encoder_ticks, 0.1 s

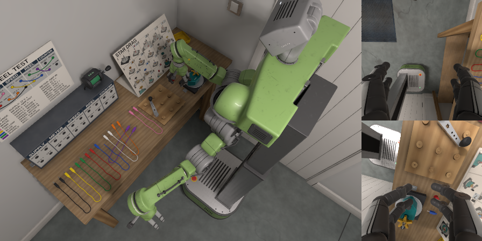R joints -18 -1 43 75 109 160 109, 484 -69 136, -1 -1 -100, 95 31 -1, 38, tips 18 -27 147, 18 27 147, -18 27 147, -18 -27 147. L joints 80 -20 64 72 111 159 -149, 151 567 152, 1 -1 -100, 100 0 1, 126, tips 18 74 147, 18 -74 147, -18 -74 147, -18 74 147. Torso joints 787. Base. Camera -26 639 1309, 26 -39 -88, -79 -62 4
1848,2032,2538,2901,3291,3869,3284,38,18,-27,147,18,27,147,-18,27,147,-18,-27,147,2954,1821,2782,2866,3315,3851,358,126,18,74,147,18,-74,147,-18,-74,147,-18,74,147,787,0,0,2048

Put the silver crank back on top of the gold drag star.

1774,2126,2436,2885,3373,3781,3267,38,18,-27,147,18,27,147,-18,27,147,-18,-28,147,2955,1821,2782,2865,3315,3852,357,126,18,74,147,18,-74,147,-18,-74,147,-18,74,147,787,0,0,2048
